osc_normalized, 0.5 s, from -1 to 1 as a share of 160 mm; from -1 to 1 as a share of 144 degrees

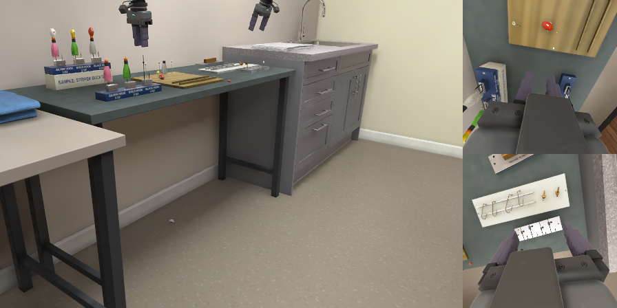R 257 -451 1043, 34 0 -94, 0 -100 0, 94. L 304 309 986, 4 -7 -100, -100 -2 -4, 30. Base. Camera -908 1319 1099, 56 -75 -35, -80 -60 3

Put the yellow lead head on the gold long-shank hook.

[0.000, 0.000, 0.000, 0.000, 0.000, 0.000, -1.00, 0.405, -0.571, -0.160, -0.014, -0.003, 0.096, 0.36, 0.000, 0.000, 0.000]
